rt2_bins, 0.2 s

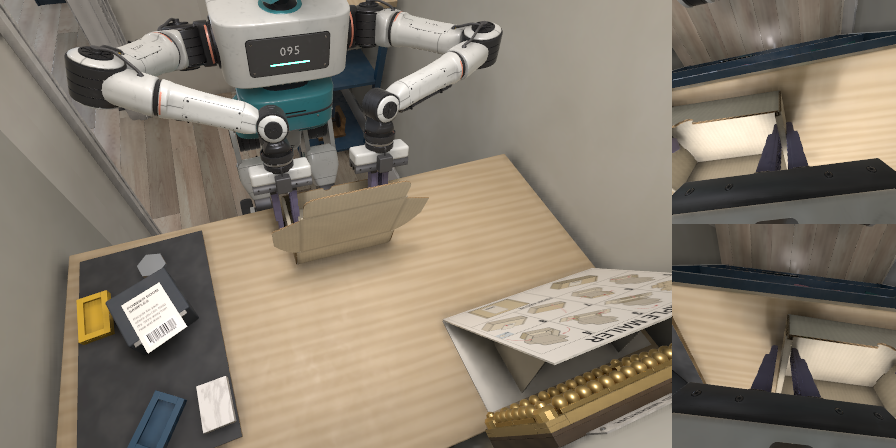R 482 -97 29, 35 -1 -94, 2 100 0, 24. L 485 132 32, 35 -1 -94, 2 100 -1, 9. Base. Camera 938 -168 751, -50 21 -84, 31 95 6

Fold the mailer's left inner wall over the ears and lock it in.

0 128 128 128 128 128 128 207 129 128 128 128 129 129 241 128 128 128
